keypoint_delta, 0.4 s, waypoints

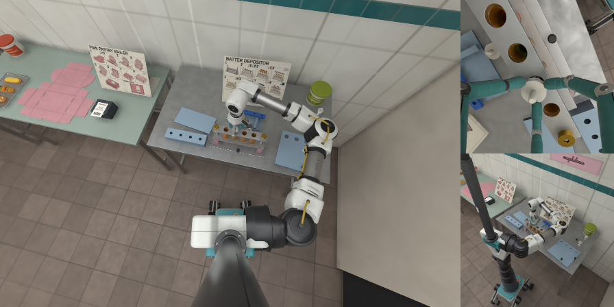R 25 904 494, -1 100 10, -95 3 -32, 30, tips 0 -24 199, 15 8 197, -20 11 199. Base. Head 0 69. Camera 1095, 0 93 36, 100 0 0

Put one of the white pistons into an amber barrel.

R500515499486501496514500505t500511497i495494498m512487495 B500500500
